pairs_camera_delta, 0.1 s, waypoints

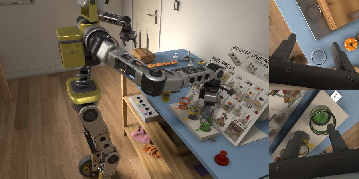R 333 106 1059, 0 87 49, -27 47 -84, 52. L -34 -326 1682, 12 60 79, 95 15 -26, 72. Base. Camera 716, 0 -87 -49

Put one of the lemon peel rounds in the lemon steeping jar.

R: position x=-1 y=-41 z=+59 rotation rx=+0.1 ry=-4.2 rz=-1.9 | L: position x=+0 y=+0 z=+0 | base forward=+0 left=+0 turn_left=+0.0
